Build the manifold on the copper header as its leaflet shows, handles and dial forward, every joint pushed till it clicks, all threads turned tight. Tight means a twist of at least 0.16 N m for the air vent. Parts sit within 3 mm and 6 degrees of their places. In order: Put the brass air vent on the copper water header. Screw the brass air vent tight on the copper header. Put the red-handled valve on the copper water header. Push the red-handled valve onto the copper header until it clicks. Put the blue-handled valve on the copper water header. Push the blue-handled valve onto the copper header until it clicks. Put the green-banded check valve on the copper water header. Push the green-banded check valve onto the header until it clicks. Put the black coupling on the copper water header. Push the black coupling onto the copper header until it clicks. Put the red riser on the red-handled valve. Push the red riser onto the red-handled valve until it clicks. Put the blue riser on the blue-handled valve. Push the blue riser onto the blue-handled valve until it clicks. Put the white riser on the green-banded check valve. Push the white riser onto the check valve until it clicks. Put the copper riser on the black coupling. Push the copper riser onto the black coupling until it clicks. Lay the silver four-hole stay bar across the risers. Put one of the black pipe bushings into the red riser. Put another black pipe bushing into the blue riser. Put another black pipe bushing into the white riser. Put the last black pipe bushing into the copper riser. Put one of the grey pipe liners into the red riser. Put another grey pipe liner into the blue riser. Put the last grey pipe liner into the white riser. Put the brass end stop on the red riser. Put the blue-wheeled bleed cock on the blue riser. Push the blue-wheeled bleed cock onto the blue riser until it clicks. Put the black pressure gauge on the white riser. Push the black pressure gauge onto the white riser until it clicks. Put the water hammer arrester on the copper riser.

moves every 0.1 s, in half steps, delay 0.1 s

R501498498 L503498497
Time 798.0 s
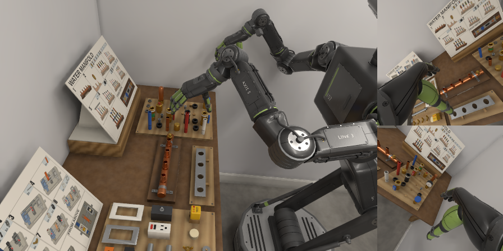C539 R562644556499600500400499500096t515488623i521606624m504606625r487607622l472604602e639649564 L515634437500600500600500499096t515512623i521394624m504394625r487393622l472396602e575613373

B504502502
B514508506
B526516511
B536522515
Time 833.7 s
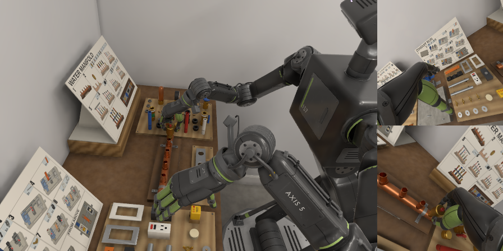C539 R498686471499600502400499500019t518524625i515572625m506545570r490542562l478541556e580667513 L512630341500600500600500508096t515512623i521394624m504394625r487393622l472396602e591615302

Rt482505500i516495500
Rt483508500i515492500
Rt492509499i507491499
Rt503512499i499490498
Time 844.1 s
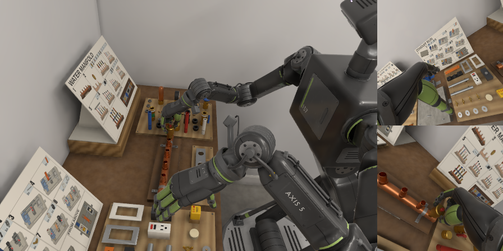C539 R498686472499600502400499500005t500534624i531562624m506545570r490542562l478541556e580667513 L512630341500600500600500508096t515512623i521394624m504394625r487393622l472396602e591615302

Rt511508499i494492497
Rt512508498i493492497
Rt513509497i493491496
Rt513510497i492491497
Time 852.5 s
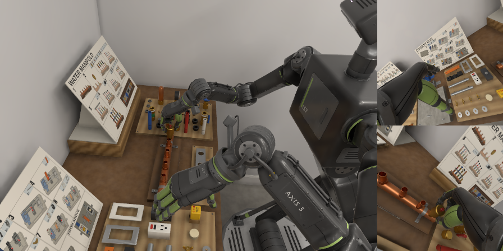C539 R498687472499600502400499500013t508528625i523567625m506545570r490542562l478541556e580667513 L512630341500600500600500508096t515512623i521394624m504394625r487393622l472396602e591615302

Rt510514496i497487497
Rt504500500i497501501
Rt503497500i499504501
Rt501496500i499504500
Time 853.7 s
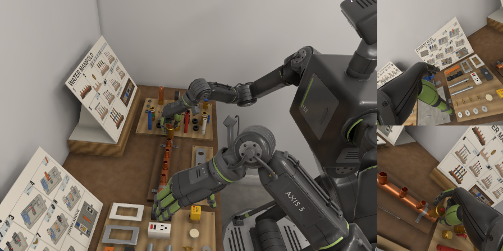C539 R498687471499600502400499500008t498532624i533564625m506545570r490542562l478541556e580667513 L512630341500600500600500508096t515512623i521394624m504394625r487393622l472396602e591615302

Rt511508499
Rt511508499i494492497
Rt512508498i493492497
Rt513508498i492492497
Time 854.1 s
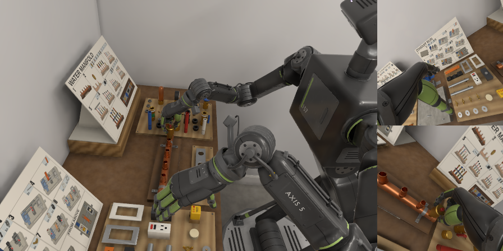C539 R498687472499600502400499500006t502533625i530563625m506545570r490542562l478541556e580667513 L512630341500600500600500508096t515512623i521394624m504394625r487393622l472396602e591615302

Rt514510497i492491497
Rt513511496i492490496
Rt512513496i493489496
Rt511514496i496488497
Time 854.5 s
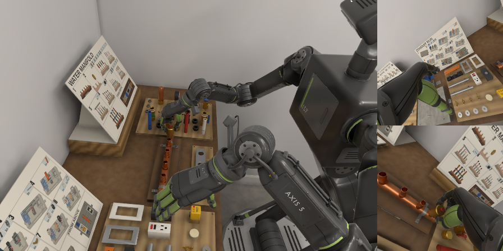C539 R498687472499600502400499500014t510528625i521568625m506545570r490542562l478541556e580667513 L512630341500600500600500508096t515512623i521394624m504394625r487393622l472396602e591615302

Rt506501499i497500500
Rt504498499i499502500
Rt502496500i499504500
Rt499497500i501503500
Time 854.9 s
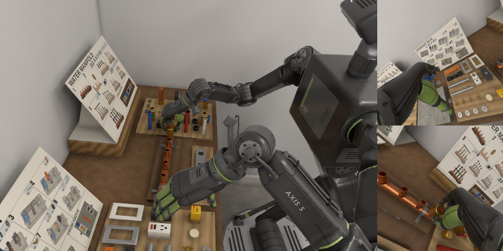C539 R498687472499600502400499500017t518526624i515570625m506545570r490542562l478541556e581667513 L512630341500600500600500508096t515512623i521394624m504394625r487393622l472396602e591615302

Rt491499500i508501500
Rt484503500i515497500
Rt482507500i517493500
Rt488509500i510492500
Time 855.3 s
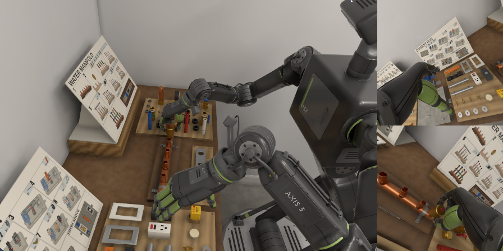C539 R498687471499600502400499500019t509524624i523572625m506545570r490542562l478541556e580667513 L512630341500600500600500508096t515512623i521394624m504394625r487393622l472396602e591615302

Rt498510500i501491499
Rt507512499i495488497
Rt510513498i493488496
Rt510507499i494491497
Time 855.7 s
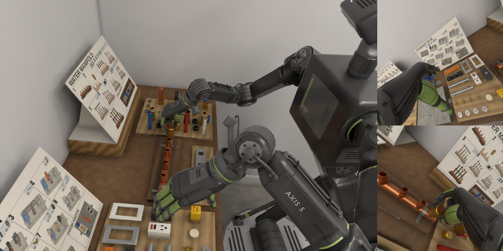C539 R498687471499600502400499500004t501535625i531562625m506545570r490542562l478541556e580667513 L512630341500600500600500508096t515512623i521394624m504394625r487393622l472396602e591615302

Rt510506499
Rt511506499i493492497
Rt512507498i493492497
Rt513508497i492492496
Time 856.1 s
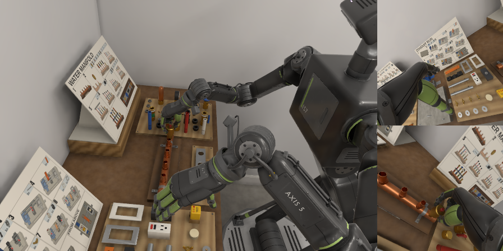C539 R498687472499600502400499500006t503533624i529563625m506545570r490542562l478541556e580667513 L512630341500600500600500508096t515512623i521394624m504394625r487393622l472396602e591615302

Rt513510497i492491497
Rt513512496i493489496
Rt511513496i495488497
Rt509514496
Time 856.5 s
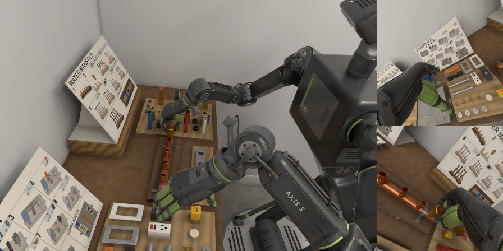C539 R498687472499600502400499500014t512528625i519568625m506545570r490542562l478541556e580667513 L512630341500600500600500508096t515512623i521394624m504394625r487393622l472396602e591615302

R502498500t504499500i498501500
Rt502496500i498504500
Ri499504500
Rt495497500i505503500
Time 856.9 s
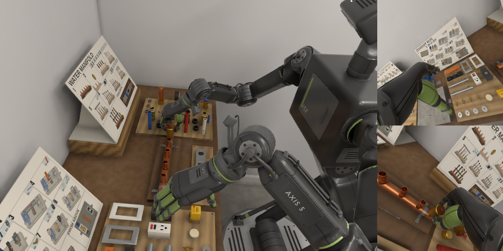C539 R498687472499600502400499500016t518526625i515570625m506545570r490542562l478541556e581667513 L512630341500600500600500508096t515512623i521394624m504394625r487393622l472396602e591615302

Rt486501500i512499500
Rt482506500i517494500
Rt485508500i514492500
Rt494509499i505491499
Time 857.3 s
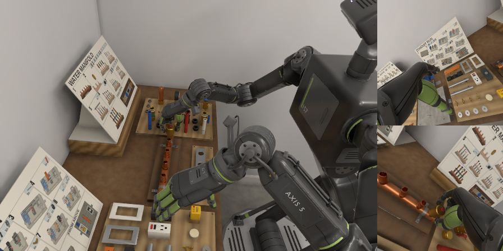C539 R498687471499600502400499500018t505525625i527571625m506545570r490542562l478541556e580667513 L512630341500600500600500508096t515512623i521394624m504394625r487393622l472396602e591615302

Rt504512499i497489498
Rt510513498i493488497
Rt512509500
Rt511508499i494492497
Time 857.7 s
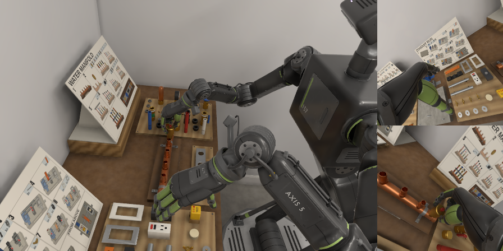C539 R498687471499600502400499500005t500534624i531562625m506545570r490542562l478541556e580667513 L512630341500600500600500508096t515512623i521394624m504394625r487393622l472396602e591615302

Rt511508499i493492497
Rt512508498i492492497
Rt513509497i492491496
Rt514510496i493491496
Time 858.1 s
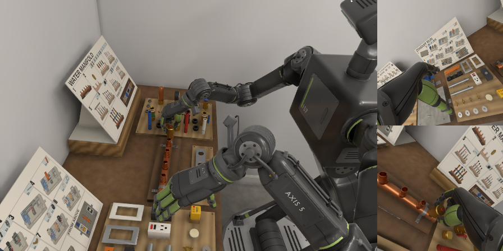C539 R498687471499600502400499500009t503531625i527565625m506545570r490542562l478541556e580667513 L512630341500600500600500508096t515512623i521394624m504394625r487393622l472396602e591615302

Rt513512496i493489496
Rt512513496i494488497
Rt510514496
Rt505500500i498500500
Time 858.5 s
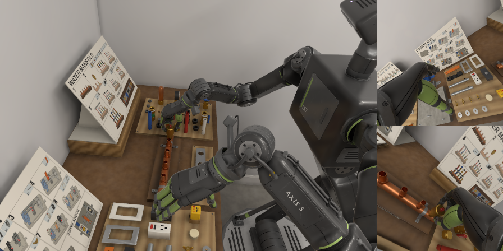C539 R498687472499600502400499500015t514527625i517568625m506545570r490542562l478541556e581667513 L512630341500600500600500508096t515512623i521394624m504394625r487393622l472396602e591615302

Rt503498500i499503500
Rt503496500i499504500
Rt498497500i502503500
Rt490499500i509501500
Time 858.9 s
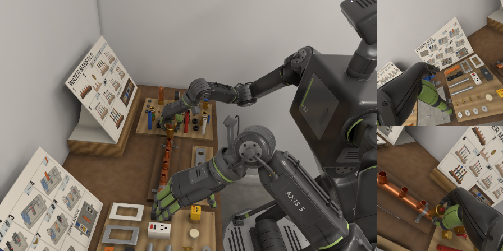C539 R498687471499600502400499500019t518525625i515571625m506545570r490542562l478541556e581667513 L512630341500600500600500508096t515512623i521394624m504394625r487393622l472396602e591615302

Rt483504500i515496500
Rt483508500i516493500
Rt490509499i509492499
Rt500511499i500490498
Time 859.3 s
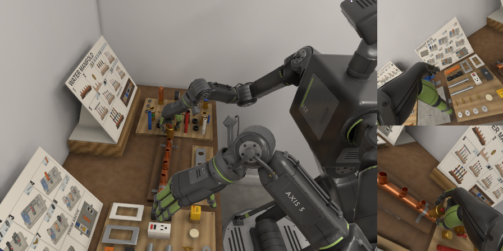C539 R498687471499600502400499500016t502526625i530569625m506545570r490542562l478541556e580667513 L512630341500600500600500508096t515512623i521394624m504394625r487393622l472396602e591615302

Rt508513499i494488498
Rt510512498i493488497
Rt511508500i494491498
Rt511508499i494492497
